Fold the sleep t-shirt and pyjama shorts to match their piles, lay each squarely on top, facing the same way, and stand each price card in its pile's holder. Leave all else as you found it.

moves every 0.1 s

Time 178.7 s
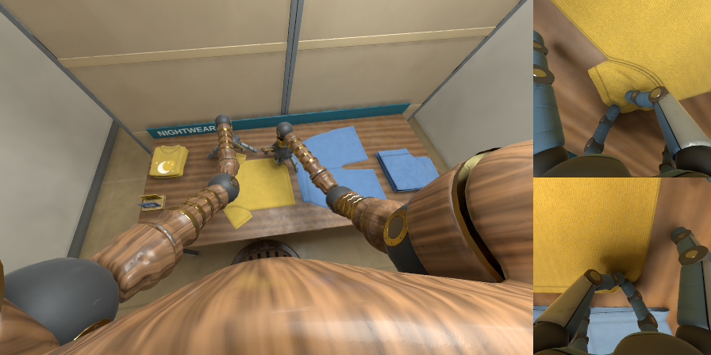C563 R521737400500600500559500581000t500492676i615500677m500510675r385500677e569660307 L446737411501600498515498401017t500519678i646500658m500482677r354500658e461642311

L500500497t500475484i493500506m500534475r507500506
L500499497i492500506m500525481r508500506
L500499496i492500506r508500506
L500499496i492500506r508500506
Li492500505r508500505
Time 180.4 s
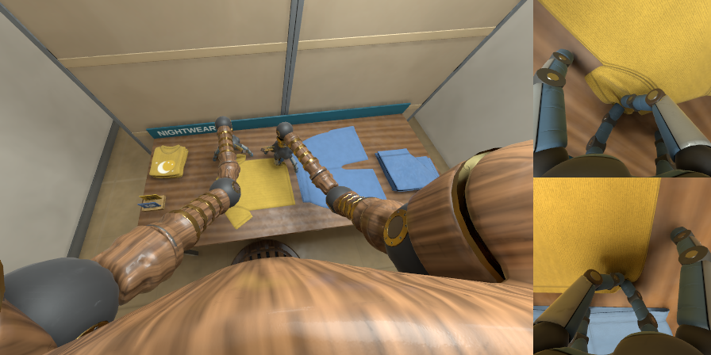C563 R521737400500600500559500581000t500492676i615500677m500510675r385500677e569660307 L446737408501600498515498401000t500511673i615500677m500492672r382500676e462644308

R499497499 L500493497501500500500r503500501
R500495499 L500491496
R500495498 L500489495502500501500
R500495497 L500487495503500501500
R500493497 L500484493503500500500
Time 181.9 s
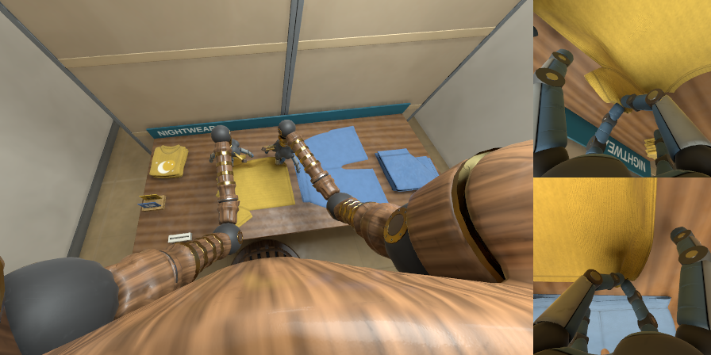C563 R522728394500600500559500581000t500492676i615500677m500510675r385500677e570663302 L449714390496597524514524404000t500511673i616500677m500492672r384500677e463665271

R500497492 L502495482504500500500
R500497493 L501496484503500500500
R500498495 L501496486503500500500
R500498496 L501497489503500500500
R500499496 L501498492
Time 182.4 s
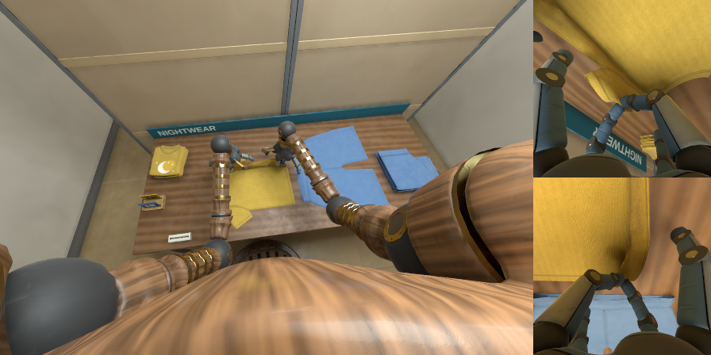C563 R523727392500600500559500581000t500492676i615500677m500510675r385500677e570664299 L450712383495595531514531406000t500511673i616500677m500492672r384500677e454670260

hold
hold
R500499499
hold
hold
L499499498
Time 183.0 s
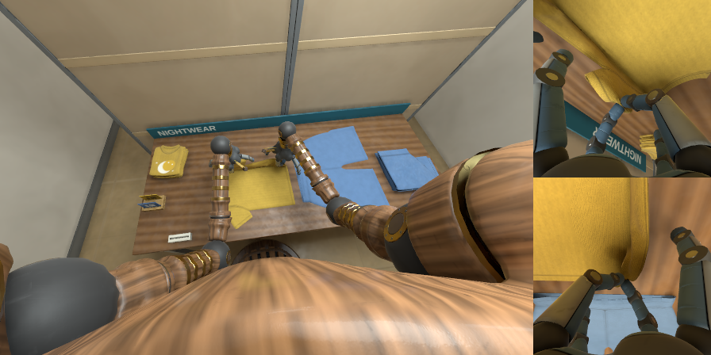C563 R523727391500600500559500581000t500492676i615500677m500510675r385500677e569664298 L450711382496595531515531406000t500511673i616500677m500492672r384500677e453670259

hold
hold
hold
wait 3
R500499497 L500500496501500500500
R501499496 L501501492502500501500
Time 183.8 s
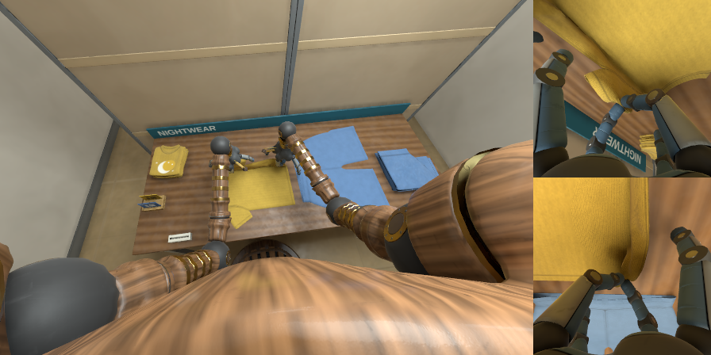C563 R523727391500600500559500581000t500492676i615500677m500510675r385500677e569664298 L450712381496595531515531406000t500511673i616500677m500492672r384500677e452670258

R501499495 L501502489502500501500
R501499495 L500502487502500500500
R501500494 L500504485503500500500
R502500493 L501505484504501500500
R502501491 L502507481505501500500
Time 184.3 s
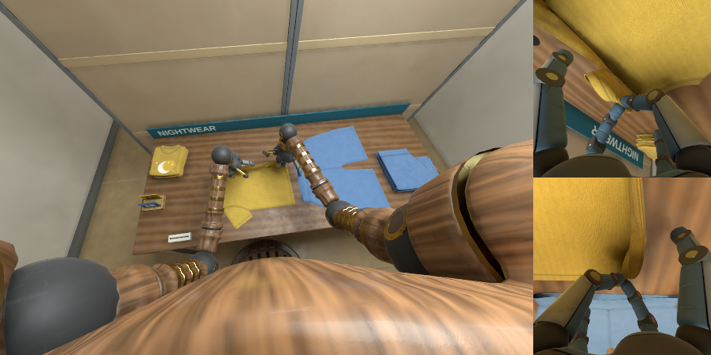C563 R524727388500600500559500581000t500492676i615500677m500510675r385500677e569666295 L451714375494593536514537408000t500511673i616500677m500492672r384500677e441673249

R502502490 L502508479505500500500
R503502491e501502493 L502510479505500501500e458499479
R503502491e501502493 L502512479506500501500
R503503491 L503513480506500500500
R503504491 L502515481506500500500
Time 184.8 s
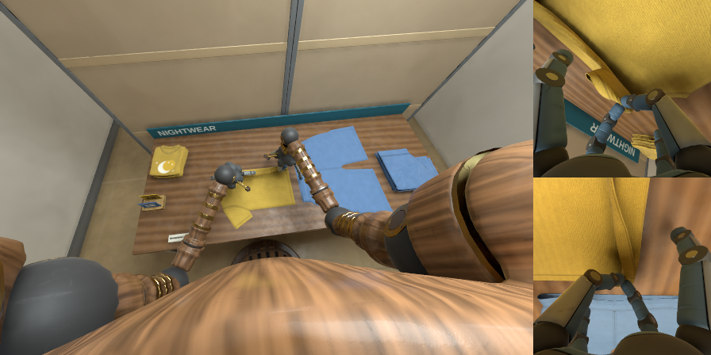C563 R525729384500600500559500581000t500492676i615500677m500510675r385500677e568668289 L452719365493588546514547413000t500511673i616500677m500492672r384500677e417671237

R504504491 L502515482505501500500
R504504492 L502515484505501500500
R503505493 L502515487504500501500
R502505494 L502514489504500501500
R502504496 L502512491503501500500
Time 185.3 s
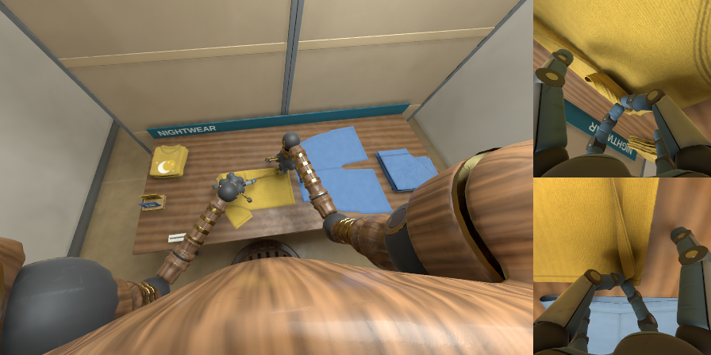C563 R527732380500600500559500581000t500492676i615500677m500510675r385500677e566670284 L453728357491584554513555417000t500511673i616500677m500492672r384500677e406668230

R502503496 L501509493502501500500
R502502496 L500507495502500500500
R501501497 L501506496502500500500
L501503497
R501500499
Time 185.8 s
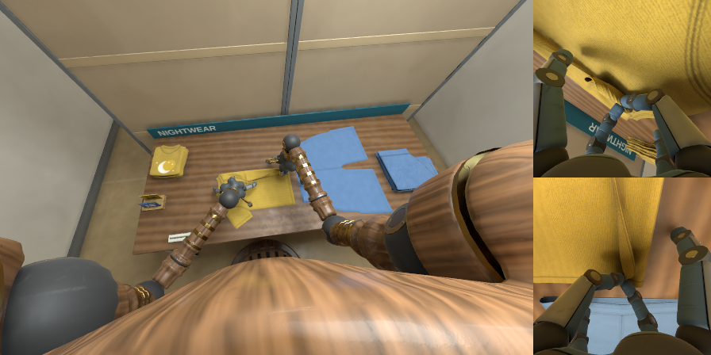C563 R528733379500600500559500581000t500492676i615500677m500510675r385500677e565670282 L454732355492582557512557419000t500511673i616500677m500492672r384500677e403667228

hold
L500500499
R500499499
hold
L500499499
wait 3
R500499499500498500500
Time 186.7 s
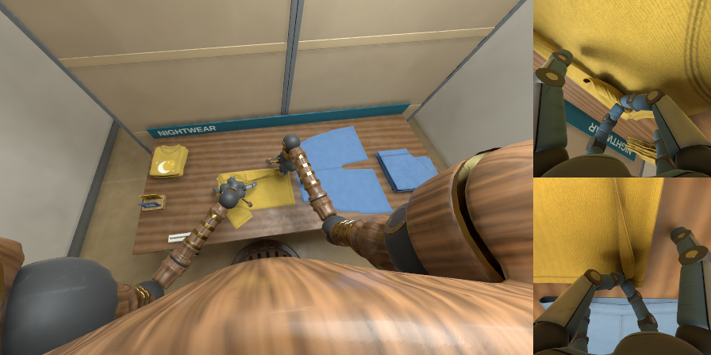C563 R528733379500600500559500581000t500492676i615500677m500510675r385500677e565670282 L454732355492582557512557419000t500511673i616500677m500492672r384500677e403667228

R500499499500496500500
R501499499500495500500
R501499499500494500500
R500499499500493500500
R500499499500493500500
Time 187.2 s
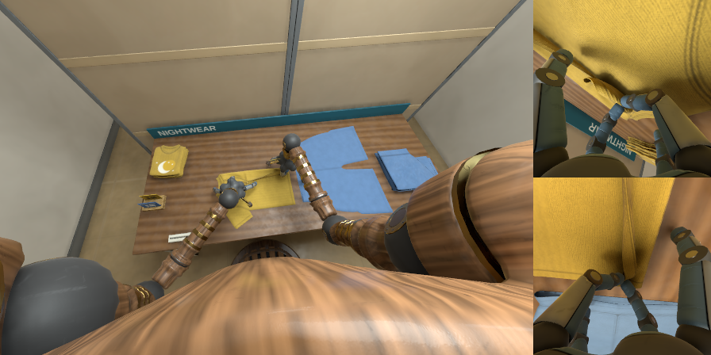C563 R528733379500600500550500586000t500492676i615500677m500510675r385500677e565670282 L454732355492582557512557419000t500511673i616500677m500492672r384500677e403667228

R500500499500492500500
R500499499500490500500
R500499499500488500500
R500499499500487500500
R500499499500486500500e506499504
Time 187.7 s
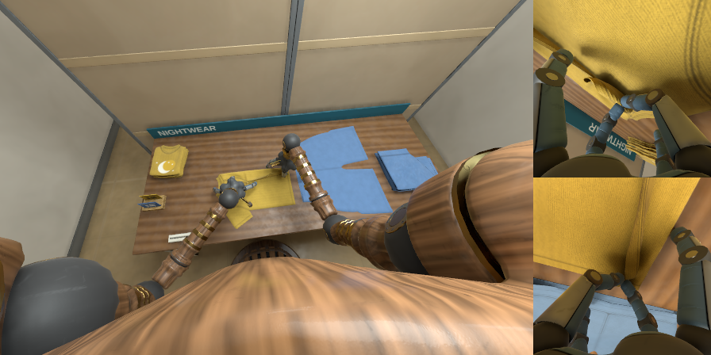C563 R528733379500600500532500595000t500492676i615500677m500510675r385500677e566670283 L454732355492582557512557419000t500511673i616500677m500492672r384500677e403667228

R500499499500485500500
R501499500500484500500
R500498500500483500500
R501498499500483500500
R500499499500482501500
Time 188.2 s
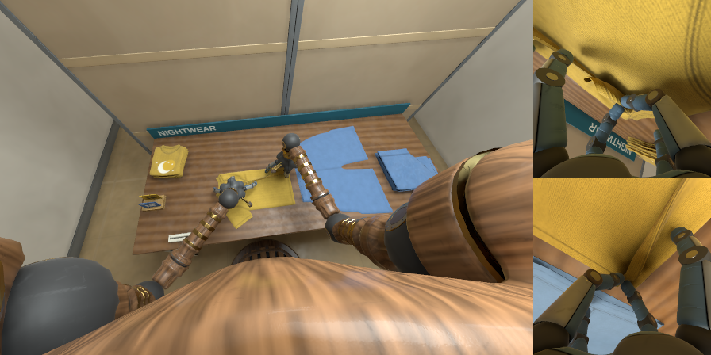C563 R528733379501600500501500600000t500492676i615500677m499510675r385500677e568669284 L454732355492582557512557419000t500511673i616500677m500492672r384500677e403667228

R500499499500482501500
R500499499500483500500e508497505
R500499499500484500500
R501499500500485500500
R500498499500486500500
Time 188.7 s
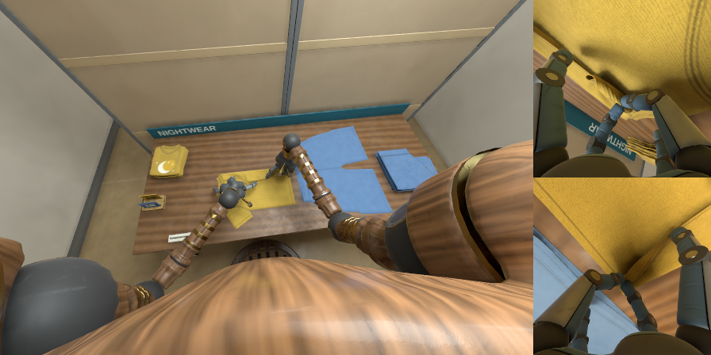C563 R527733379500600500468500595000t500492676i615500677m499510675r385500677e571669285 L454732355492582557512557419000t500511673i616500677m500492672r384500677e403667228

R500498499500487500500
R500499499500488500500
R501499499500489500500
R500499499500490500500
R500499499500492500500
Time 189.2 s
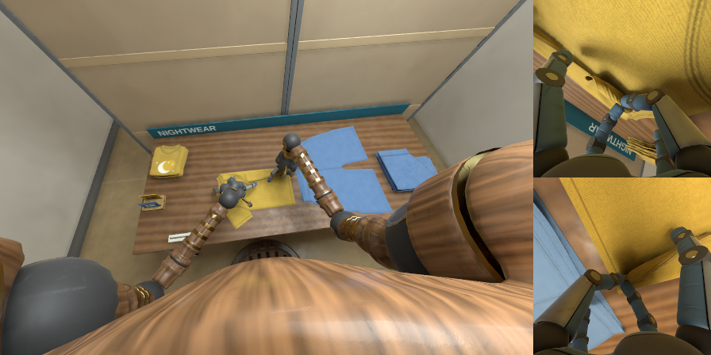C563 R527732379500600500447500585000t500492676i615500677m498510675r385500677e573668286 L454732355492582557512557419000t500511673i616500677m500492672r384500677e403667228

R500499499500493500500
R500499500500494500500e506498504
R500499500500495500500
R501499499500496500500
hold
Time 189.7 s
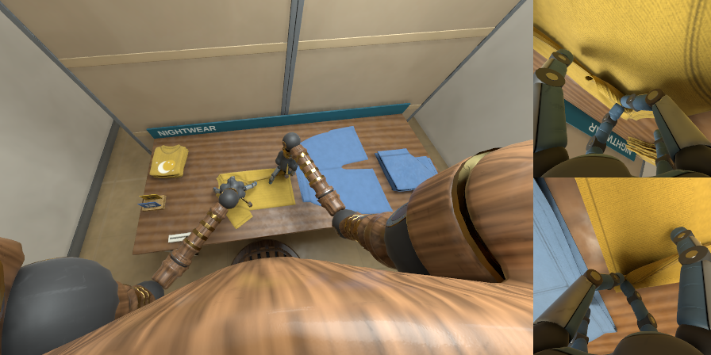C563 R527732380500600500438500579000t500492676i615500677m498510675r385500677e575667287 L454732355492582557512557419000t500511673i616500677m500492672r384500677e403667228

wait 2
Rt500522484m502469476
Rt500521485m502470477
R500500499501499500500t500519487i504500498m502473480r497500499 L500499499
R501500498t500509494i515500492m502484491r487500493
R501499498500500500500t500496501i527500484m502501501r475500485 L500499498t500484489m500524482
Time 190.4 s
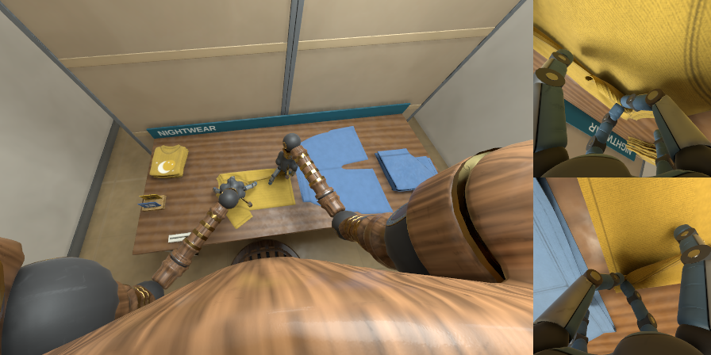C563 R528732379500600500437500578000t500491676i623500673m498510676r378500673e574668286 L454732355492582557512557419000t500511673i616500677m500492672r384500677e403667228

Rt500491502i521500487m502507503
R500500499t500490503i516500488m502509504r485500490 Lm500523483
Rt500493502i508500493r490500492 Lt500485490
Rt500496501m500506501 Lt500487492i503500499m500520486r497500499
R501499498m500503500 L500499498t500495497i514500493m500508495r486500492
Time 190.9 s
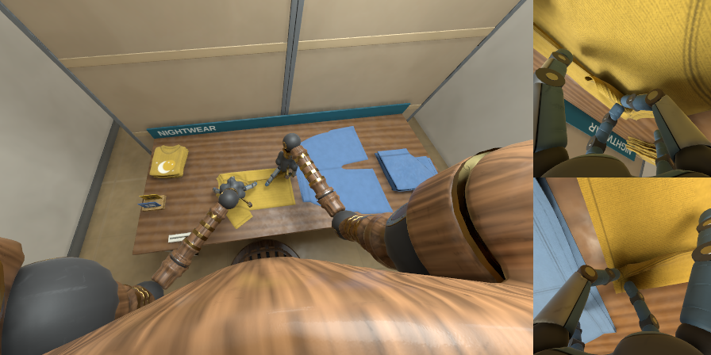C563 R528732379500600500438500578018t500481679i645500658m500519679r355500658e574668286 L454732355492582557512557419000t500511674i617500676m500492672r383500676e403667228

Lt500505503i521500488m500493504r476500486
Lt500509505i517500490m500488507r478500486
Rt500497500m500503500 L501499499t500513505i516500489m500483507r484500489
Lt500509503i512500490m500488504r493500494
R501500499 Lt500504501m500495501
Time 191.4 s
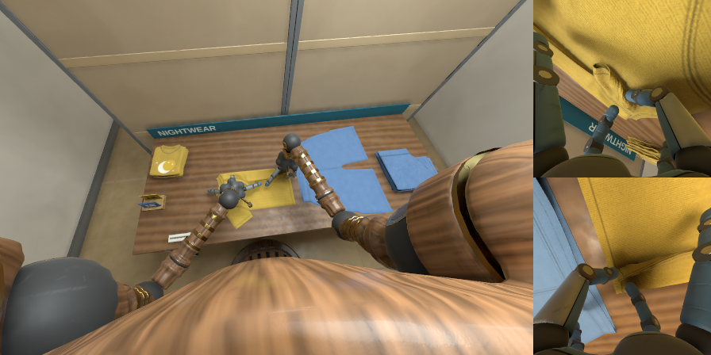C563 R528732379500600500438500578025t500478679i645500658m500522679r354500657e574668286 L454732355492582557512557419027t500523679i643500661m500477679r358500661e403667228

L500499499r495500496
Rt500497500m500503500 Lt500502500i505500496m500498500r496500496
L500499498i505500496r497500497
Rt500498500
Li503500497
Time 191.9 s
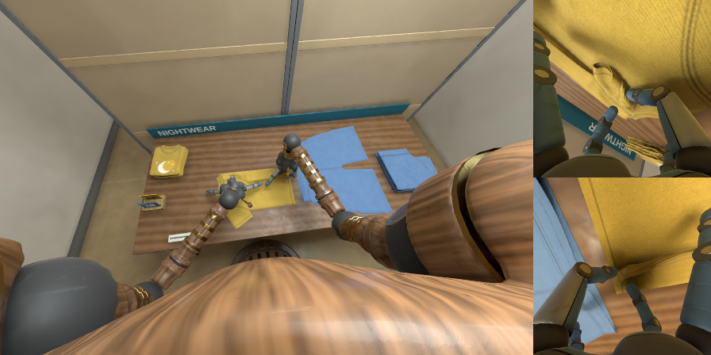C563 R528733379500600500438500578030t500475679i645500658m500525679r354500657e574668286 L454732354492582557512557419031t500525679i645500659m500475679r354500658e402667228

Rt500497500m500503500 Lt500502500m500497500
R501500498 L500499499
Rt500498500
hold
hold
R500499499
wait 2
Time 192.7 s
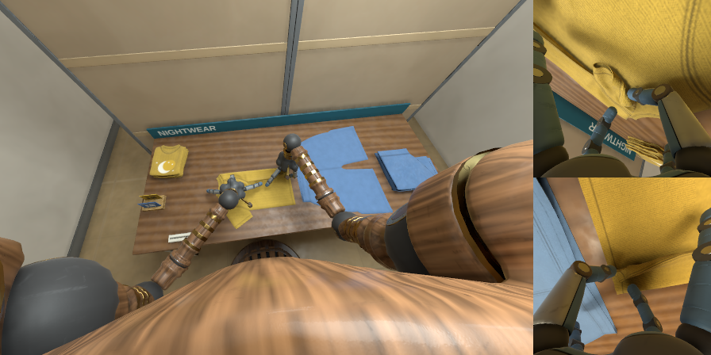C563 R528733379500600500438500578036t500472679i645500658m500528679r354500657e574668285 L454731354492582557512557419035t500527679i646500657m500472679r354500658e402667227

R501499496 L501499495
R502499493t500499500m500501500 L501499492499500500500t500501500m500499500e496499501
R503499491 L501499490498500500500e495499501
R503500489 L502499488497500500500t500502500m500498500e497499500
R504500488t500499500m500501500 L503499486497500499500m500499500
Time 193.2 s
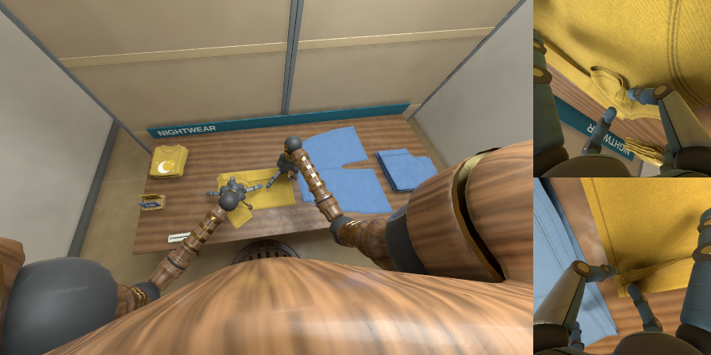C563 R529732376500600500438500578037t500471679i645500658m500528679r354500657e571670280 L454731350492583554512555417037t500528679i646500657m500471679r354500658e400666227

R504499486t500498500m500502500e490504484 L503499485496500499500t500502500m500498500
R505499485e484505481 L502498484496500500500
R505499485e466506476 L502498483496500500500
R503498485m500501500e449504474 L502498484495500499500t500501500m500499500
R502497486500499499500 L502497486494500499500
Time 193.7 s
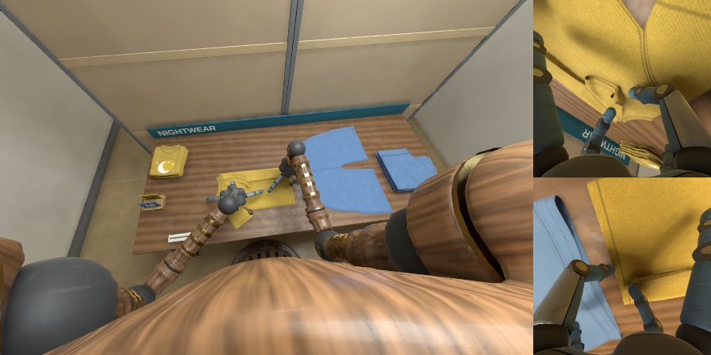C563 R531732369499600500438499578041t500469679i645500658m500530679r354500657e554673267 L456731342493588548513548413041t500530679i646500657m500470679r354500658e397665225

R502498486500498499500 L501497486494500499500
R503496484500497499500 L502495484493500499500
R504493481500496499500t500499500m500501500 L503492482492500499500t500501500m500499500
R504489479500496499500 L503489481491500499500
R504486480499496499500 L502486481490500499500
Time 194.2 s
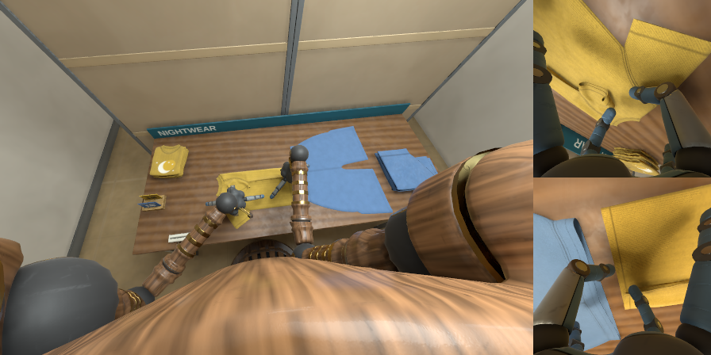C563 R533729360499600501433499574043t500469679i645500658m500531679r354500657e533671256 L457728332495593535514536408043t500531679i646500657m500469679r354500658e398665224

R503484481499496499500 L502484483490499499500e505503505
R502483483500497499500t500499500m500501500 L501484486490499499500t500501500m500499500
R501483485500497499500e490497491 L502484488491500499500
R500483487499497499500e493498494 L501483489492500499500
R500484489499497499500 L501484491493500499500
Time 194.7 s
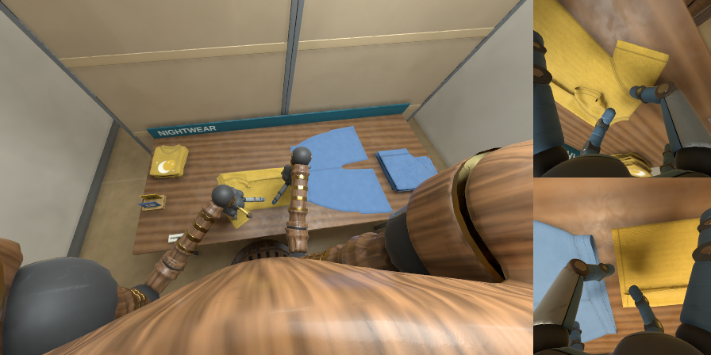C563 R534719352500600501428500570044t500468679i645500658m500532679r354500657e526669249 L457719324497598519515519403045t500532679i646500657m500468679r354500657e401666226

R499485491499497500500 L501486493494500499500
R500487493 L501488494495500500500
R500489494500498500500 L500490495496500500500
R500491494 L500491496497500500500
R500492495500499500500 L500492497497500500500
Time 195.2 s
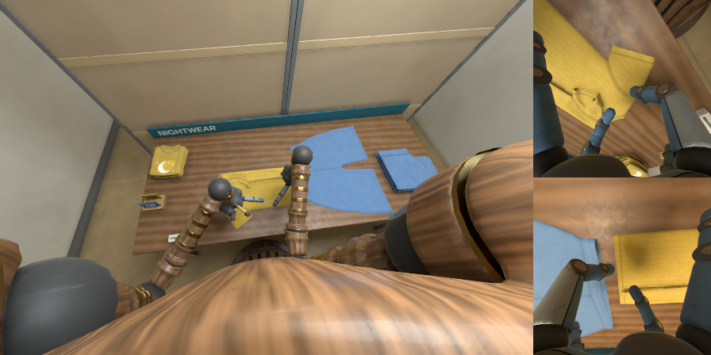C563 R533713348500600500425500567045t500468679i645500658m500532679r354500657e526668247 L457713321499599511515511402045t500533679i646500657m500468679r354500657e404668228

R500495497 L501495498
hold
hold
hold
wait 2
R502500499 L502499499
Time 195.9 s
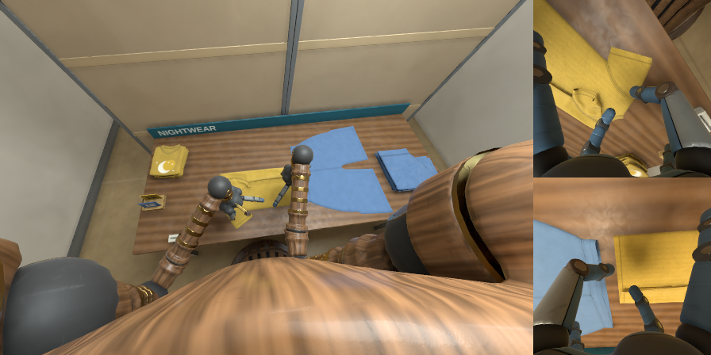C563 R533712347500600500425500566045t500468679i645500658m500532679r354500657e526668247 L457711321499600509515509402045t500532679i646500657m500468679r354500657e406668229

hold
hold
hold
R500501497 L501502496
R500503494500499500500 L501504493499500500500
R500506492500498500500 L501505490
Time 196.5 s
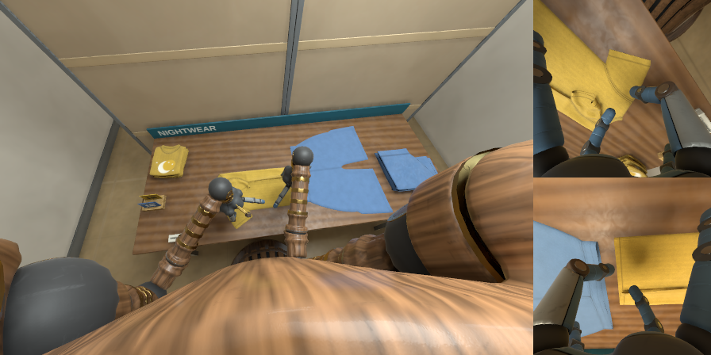C563 R533713346500600500424500565045t500468679i645500658m500532679r354500657e525668246 L458713319499600508515508401045t500532679i646500657m500468679r354500657e405668228

R500508491t500501500m500499500 L501506488499500500500t500499500m500501500
R501510488501498501500t500504498i499500501m500494498r502500502 L502509486499500500500e489496495
R501512487501497501500t500502500i501500500m500498500r500500501 L503512484498500500500t500499499m500502499e488495494
R500515487500497501500t500505498i499500501m500493497r502500502 L502515484498500499500t500499500m500501500e490495493
R500518488500497501500t500500501i500500499m500500501r500500499 L502517485498500499500e492496493
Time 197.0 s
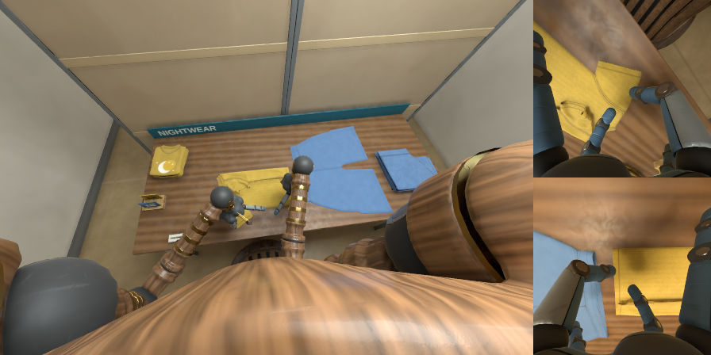C563 R533720340498600501421498562036t500472678i645500659m500527677r356500659e520665239 L459720311499600505515505401043t500531679i646500657m500469679r354500657e400666225

R501519491501497500500t500503499i499500501m500495498r501500500e491495489 L502518487498500500500t500496499i498500501m500506498r502500501e494497495
R501519493501498500500t500507497i499500501m500488495r502500501e485493492 L503518490498500500500t500499500i501500500m500501500r499500500e496498497
R502518495t500500501i503500497m500502501r497500497e481492497 L502518493
R502516496i503500497r497500498e480491500 L501518495499500499500
R501514497m500508504e483493501 L501515497
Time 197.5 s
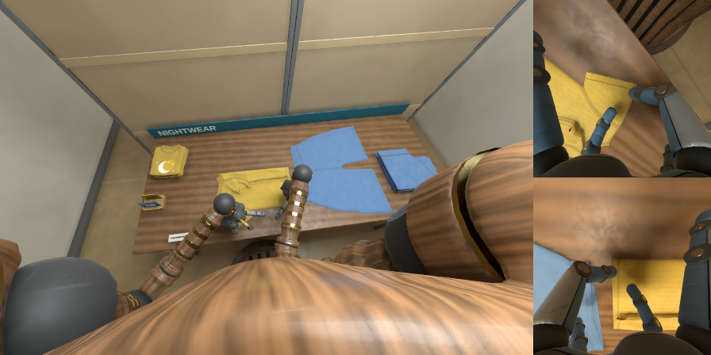C563 R534730337498600501420497560035t500473679i642500661m500527678r360500663e512662235 L459730307500600503515503401040t500530679i646500657m500470679r354500657e397664223

R500511498i505500496r495500496e488495501 L501512497
R500509498t500499500r495500495e494497501 L501509498
R501507499e498499500 L501507499
Ri501500499r497500497
Rr495500496
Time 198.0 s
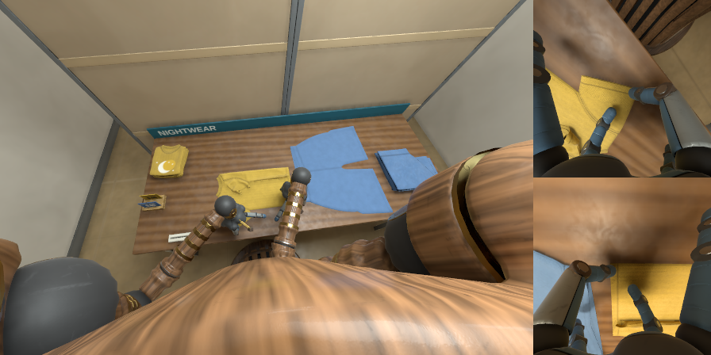C563 R534734337498600502420498560037t500471679i646500657m500528679r358500661e509660235 L459734307500600503515503401040t500530679i646500657m500470679r354500657e397664222

R501499499500499500500
Rr496500497
Rr499500499
R501500499 L500500499
R501502499 L500501500
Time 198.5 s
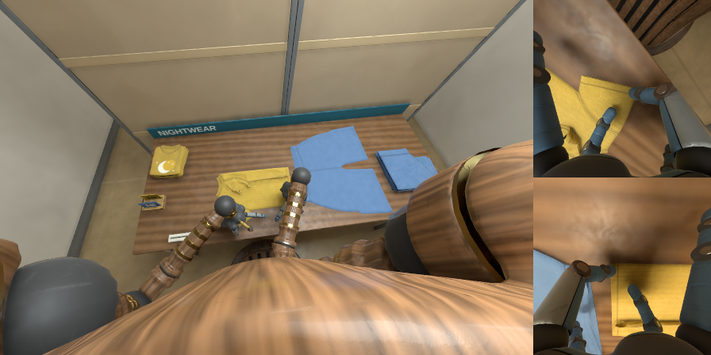C563 R534734337498600502419498559037t500471679i646500657m500528679r355500658e509660235 L459734307500600503515503401040t500530679i646500657m500470679r354500657e396664222

R500503499 L500503500
R500504500 L499504500
R500506500 L498505499
R500505499 L499505499
R500503499 L500504500
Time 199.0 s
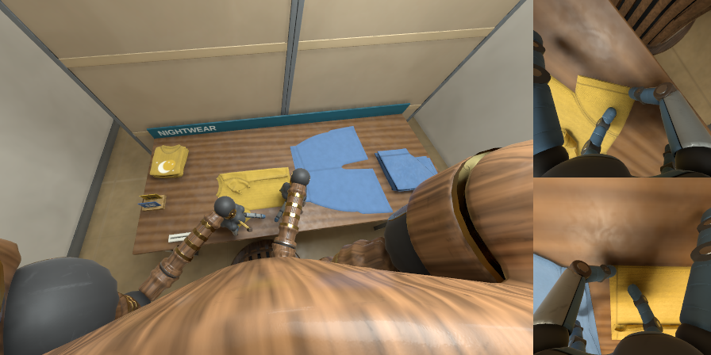C563 R533737337498600501419498559037t500472679i646500657m500528679r355500659e509660235 L458737307500600503515503401040t500530679i646500657m500470679r354500657e396664222

L500502500
R500502499
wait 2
R499502499t500501500m500497499r499500499 L500501500i499500501m500501499r501500501
R499502500t500508497i496500503m500488495r501500501 L500501501t500493497i496500503m500512495r504500503
R499502500t500517492i493500506m500475487r504500503 L500501502t500483492i493500506m500525487r507500506
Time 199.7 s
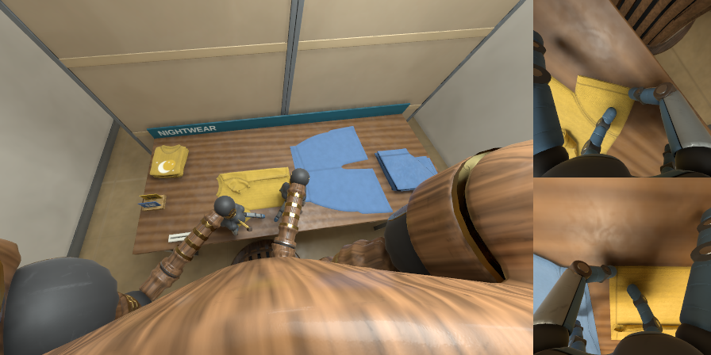C563 R533737337499600501419498559031t500474678i645500658m500525678r356500660e510660236 L458737307500600502515502401036t500528678i645500658m500473678r355500658e397664222

R499501500t500524486i492500506m500466478r507500506 L500501502t500475486i492500506m500535478r508500506
R499500500t500520487i492500506m500471480r509500507 L501499501t500479487i492500506m500529480r508500506
R499499500t500513492i492500506m500482488r508500506 L501499501t500488493i492500506m500516490r508500506
Ri492500505r508500506 L501499501i492500505r508500505
R500500500t500514491i492500505m500481487r508500505 L500499501t500487493i492500505m500517490r508500505
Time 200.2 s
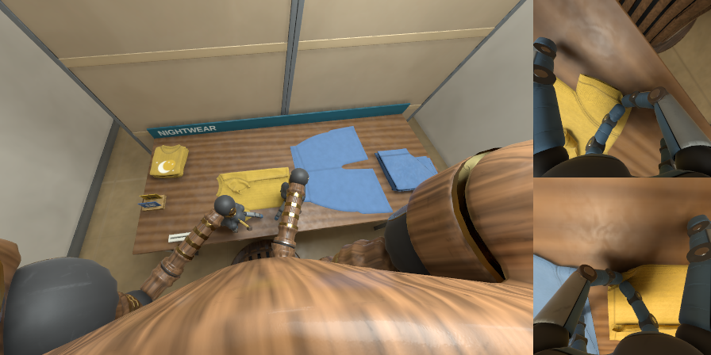C563 R532737338498600501419498559000t500487673i633500667m500506668r367500668e510660236 L458737308500600503515503401000t500513672i633500667m500495667r367500667e397664222

R499500501t500516492i492500505m500482490r507500504 L500499501t500484492i492500505m500517491r508500505
Rt500515492i493500504m500486493r503500502 L501500501t500487495i492500505m500512496r508500505
R500499500t500512494i501500500m500492497r495500497 L501500501t500490498i492500504m500507500r508500504
R499500500t500502500i512500492m500503504r487500491 L500499501t500491497i494500503m500504501r506500503
R499500500t500497503i516500489m500511508 L500499501t500493497i503500499m500501502r497500499
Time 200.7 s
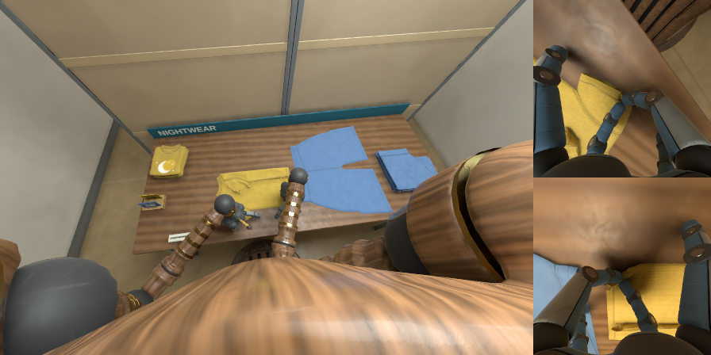C563 R531737338498600501419498559000t500487676i630500670m500506671r368500669e510661236 L458737309500600503515503401000t500513677i622500673m500494672r378500673e398665223

Rt500500502i516500488m500511506r487500489 L501500501t500498499i516500491m500495504r484500491
R500500501t500503500i507500495m500503501r494500495 L501500501t500503501i518500489m500490505r482500489
R499500501t500508497i495500504m500492495r502500501 L500500501t500503503i518500487m500492505r482500487
Rt500513493i492500506m500483489r508500506 L500500501t500503503r488500491
R500500500t500518489i492500506m500475483 L501500501t500499499m500504498r494500495
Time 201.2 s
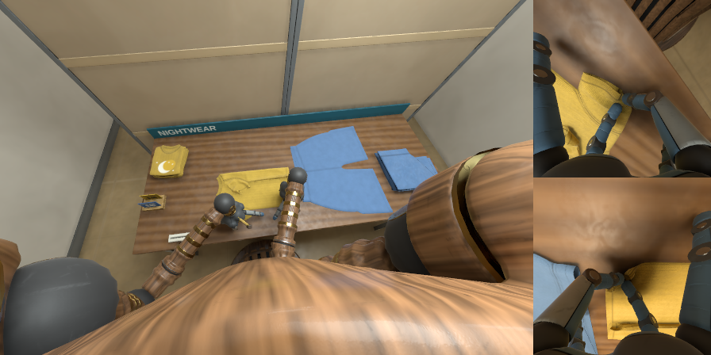C563 R530737339498600501419498559000t500492675i638500664m500511675r361500663e510661236 L458737310500600503515503401008t500513678i643500660m500486679r356500660e398665223

R499500501t500520485i492500506m500471477r508500506 L501501501t500490494i496500503m500517490r503500502
Rt500520485i492500505m500470476r508500505 L500501502t500482489i492500506m500527482r507500506
R500499500t500520485i492500505m500469476r508500505 Lt500477484m500532475r508500506
R500499500i492500505r508500505e497498502 L501499501t500477484i492500506m500533474r506500504
R499500500i492500505r508500505 L501499501i492500505m500533473r505500503
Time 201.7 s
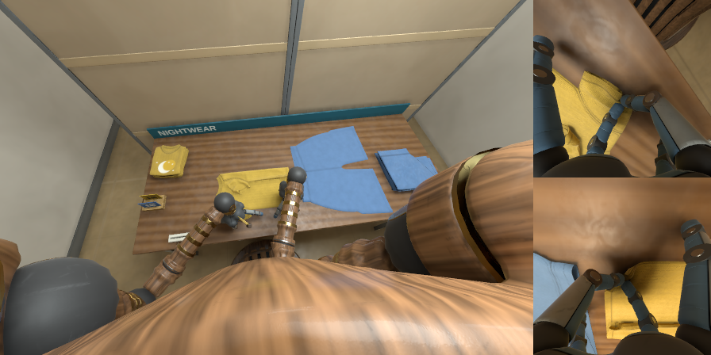C563 R530737339498600501419498559000t500493675i627500671m500511675r373500671e510661237 L458737311500600503515503401000t500510676i637500665m500491676r368500669e399665223

R499500500i492500504r509500505 L500500501i492500505r501500501
Li492500505r498500499
Ri496500502r505500502 L501499500i492500505r497500498
Ri496500502r504500501 Li492500505r499500499
Rr503500501 Li491500504
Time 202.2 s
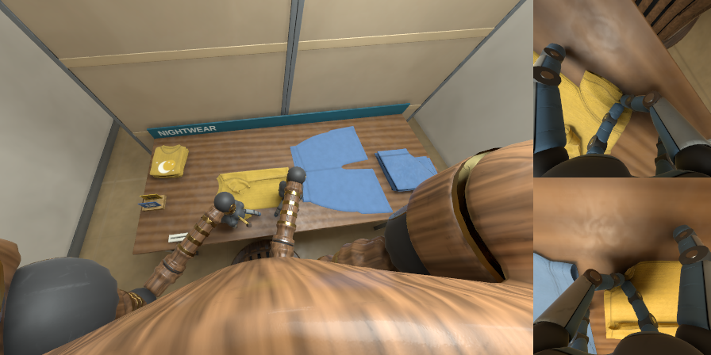C563 R529737340498600501419498559000t500493675i618500676m500511675r383500676e509661237 L457737312500600503515503401000t500510676i624500673m500491676r371500671e399665224

Li492500504m500534473r501500501
Ri499500500 Li494500503r504500502
L501500499r504500502e504502498
Lr502500501e508503495
Lr503500502e510503494
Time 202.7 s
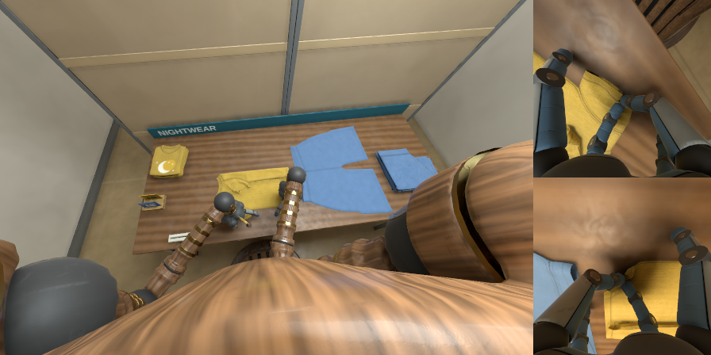C563 R529737340498600501419498559000t500493675i615500677m500511675r384500677e509661237 L457737312500600503515503401000t500510676i616500677m500491676r375500673e401666222

Lr504500502e510502494
R501499500 L501499499r503500501e510502495
R501495500 L501496500
R501491500500500499500 L501493501r502500501
R501489502499500499500 L500492501r504500502
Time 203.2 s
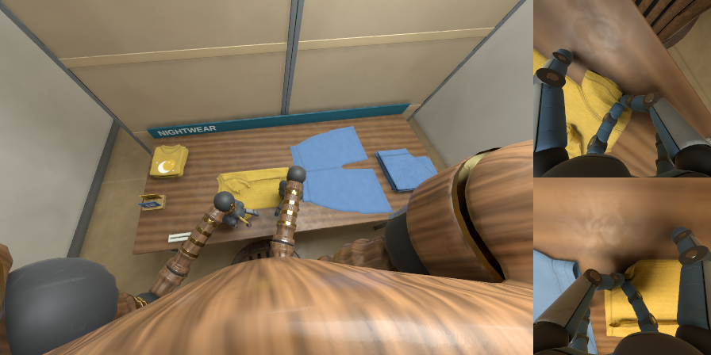C563 R529735340499600501419498559000t500493675i615500677m500511675r384500677e509661237 L457736312500600503515503401000t500510676i616500677m500491676r378500675e405667220

R501489503 L500491502r505500502
R502489504499501499500 L501490502r503500501
R502490507500502499500 L501489502r503500501
R502490512500504500500e501503514 L501488503
R502491515500505500500 L500488504
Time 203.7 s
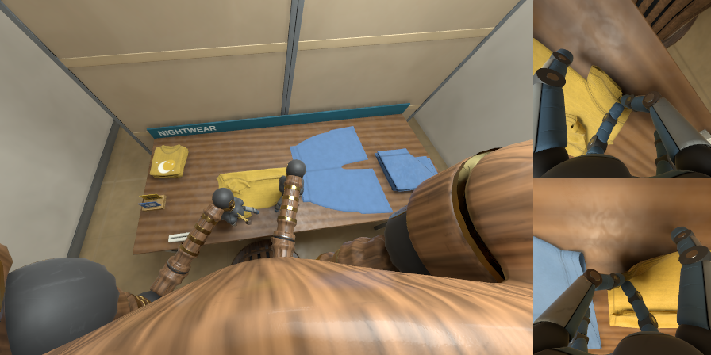C563 R530729344500600500421500562000t500493675i615500677m500511675r384500677e511662242 L457730314500600503515503401000t500510676i616500677m500491676r384500677e406667222

R502494515500506500500 L500487505
R501497513500507500500 L500486506
R501499510500508501500 L500486507
R502499508501509501500 L500486508
R502500507501510500500 L500486510
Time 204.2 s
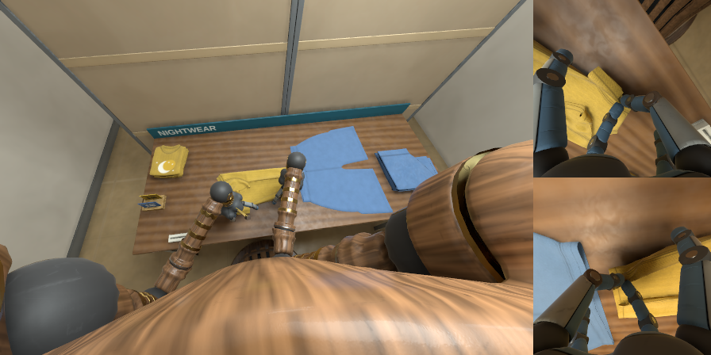C563 R530728351500600500431500572000t500493675i615500677m500511675r384500677e512663248 L457723317500600503515503401000t500510676i616500677m500491676r384500677e410669224

R501501506500511500500e492497509 L500485514
R501501506500511500500 L499485517499500501500
R501501505501512500500 L498485519
R501502504501512500500 L498485522499500500500
R501502503501512500500 L497485524
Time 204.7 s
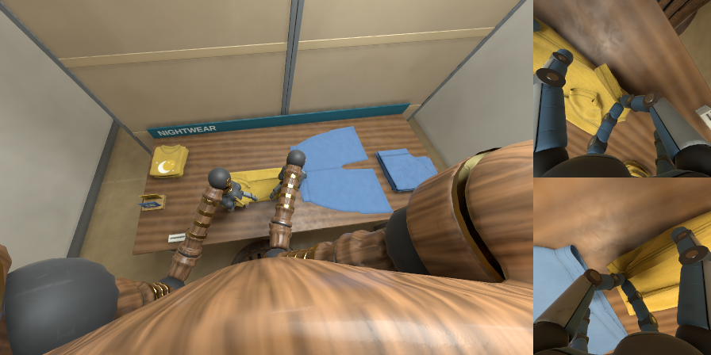C563 R530729354500600500449500586000t500493675i615500677m500511675r384500677e508662252 L456715327500600501515501401000t500510676i616500677m500491676r384500677e420672233

R502501503500513500500 L497488526
R501501502500513500500e488494508 L498491526
R501501502500513500500 L498495526499500501500
R501501502501514500500 L497499525498500500500
R502501502501513500500 L497503525497500500500
